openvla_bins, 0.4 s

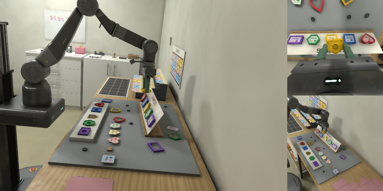R 12 -38 1202, -9 95 30, -17 -31 94, 49. Base. Camera 487, 10 -95 -29

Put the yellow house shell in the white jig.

54 158 104 127 140 131 103 128 128 128
